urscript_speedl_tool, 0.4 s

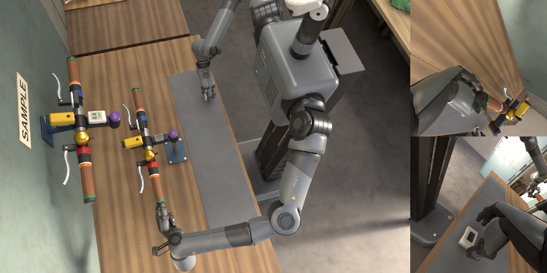R 58 1301 832, -1 100 0, 25 0 -97, 66, tips 17 6 123, 27 88 125, 6 88 125, -13 40 66. L -127 1190 237, -25 -4 97, 26 -97 2, 26, tips 17 -25 123, 25 -68 124, 6 -67 125, -14 -43 57. Base. Camera 2210, 3 91 41, 100 -3 0

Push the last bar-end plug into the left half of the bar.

speedl(in_tool([0.000, 0.000, 0.000, 0.00, 0.00, 0.00]), a=5) # right
rq_move(79) # right
set_thumb([0.000, 0.000, 0.000]) # right
set_index([0.000, 0.000, 0.000]) # right
set_middle([0.000, 0.000, 0.000]) # right
set_ring([0.000, 0.000, 0.000]) # right
speedl(in_tool([0.000, 0.000, 0.006, -0.01, -0.01, 0.01]), a=5) # left
rq_move(179) # left
set_thumb([-0.002, 0.028, 0.005]) # left
set_index([0.001, -0.021, 0.003]) # left
set_middle([0.000, -0.019, 0.006]) # left
set_ring([0.000, 0.000, 0.000]) # left
set_base([0.000, 0.000, 0.000])
